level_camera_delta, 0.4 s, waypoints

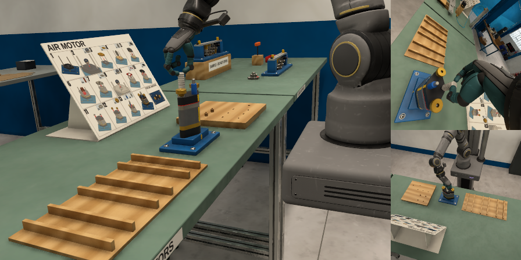R -44 136 912, 3 100 5, -81 5 -58, 5, tips 14 25 91, 15 49 92, 5 37 56. Base. Camera 306, -2 29 96, 100 5 0

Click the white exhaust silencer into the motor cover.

R500506500500500500495t500503498i501497498m500500500 B500500500
